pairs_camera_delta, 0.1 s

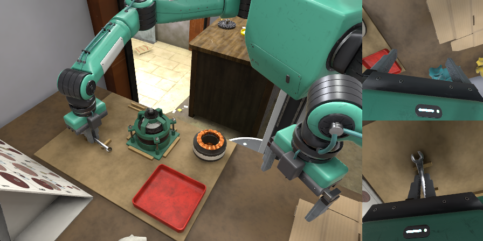R -277 53 796, -5 70 71, 60 -55 58, 10. L 207 132 492, -2 72 70, 46 62 -63, 110. Base. Camera 1446, 2 -72 -69

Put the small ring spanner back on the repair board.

R: position x=+1 y=+0 z=+1 rotation rx=-0.1 ry=+0.1 rz=+0.0 grip=+15 | L: position x=+0 y=+0 z=+0 rotation rx=-0.1 ry=+0.0 rz=+0.0 | base forward=+0 left=+0 turn_left=+0.0
